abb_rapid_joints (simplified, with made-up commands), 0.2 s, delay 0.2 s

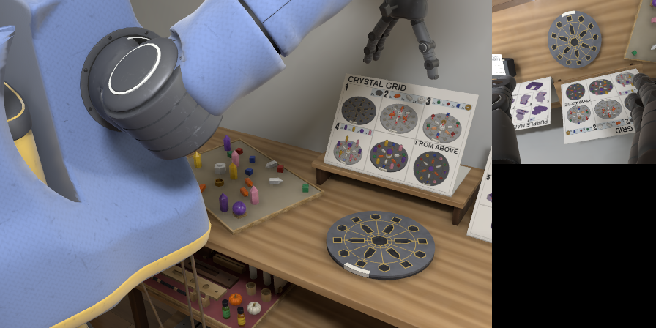R joints 125 20 -121 96 -69 30 73, 799 -70 536, 0 0 -100, 0 100 0, 152, tips 0 -92 177, 15 90 178, -15 90 178. Torso joints 903. Base. Camera -233 -871 981, 50 72 -48, 80 -60 -7
MoveAbsJ [124.7,19.9,-121.0,96.1,-68.9,30.1,72.9], v10, fine, tool0;
g_MoveTo 152.3;
Set_thumb [0.0,-91.8,176.7];
Set_index [15.2,90.1,178.2];
Set_middle [-15.2,90.1,178.2];
Set_torso [902.9];
Set_base [0.0,0.0,0.0];

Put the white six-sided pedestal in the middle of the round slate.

MoveAbsJ [124.8,20.1,-121.0,96.2,-68.9,30.1,72.8], v400, fine, tool0;
Set_base [-5.2,107.7,2.6];
